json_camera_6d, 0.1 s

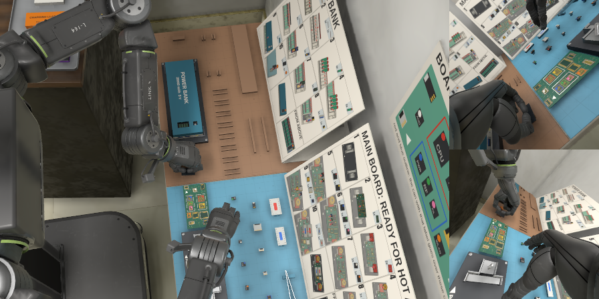R -19 185 1238, -1 39 92, 28 -88 38, 81, tips 13 -10 103, 18 89 104, 3 90 105, -10 90 102, -24 88 86. L -93 53 1367, -4 40 92, -100 6 -7, 0, tips 14 -29 91, 16 -43 92, 5 -36 62, -9 -34 55, -18 -32 50. Base. Camera 2140, 1 -40 -92
{"right": {"position": [-0.019, 0.185, 1.238], "rotation": [-0.961, -0.258, 0.098, 0.276, -0.882, 0.382], "gripper": 0.081, "thumb": [0.013, -0.010, 0.103], "index": [0.018, 0.089, 0.104], "middle": [0.003, 0.090, 0.105], "ring": [-0.010, 0.090, 0.102], "little": [-0.024, 0.088, 0.086]}, "left": {"position": [-0.093, 0.053, 1.367], "rotation": [0.079, 0.916, -0.394, -0.996, 0.058, -0.066], "gripper": 0.000, "thumb": [0.014, -0.029, 0.091], "index": [0.016, -0.043, 0.092], "middle": [0.005, -0.036, 0.062], "ring": [-0.009, -0.034, 0.055], "little": [-0.018, -0.032, 0.050]}, "base": [0.000, 0.000, 0.000]}

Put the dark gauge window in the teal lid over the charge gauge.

{"right": {"position": [-0.019, 0.185, 1.238], "rotation": [-0.961, -0.258, 0.097, 0.276, -0.882, 0.382], "gripper": 0.081, "thumb": [0.013, -0.010, 0.103], "index": [0.018, 0.089, 0.104], "middle": [0.003, 0.090, 0.105], "ring": [-0.011, 0.090, 0.102], "little": [-0.024, 0.088, 0.086]}, "left": {"position": [-0.093, 0.053, 1.367], "rotation": [0.079, 0.916, -0.394, -0.996, 0.058, -0.066], "gripper": 0.002, "thumb": [0.014, -0.027, 0.091], "index": [0.015, -0.053, 0.092], "middle": [0.005, -0.036, 0.062], "ring": [-0.009, -0.034, 0.055], "little": [-0.018, -0.032, 0.050]}, "base": [0.000, 0.000, 0.000]}
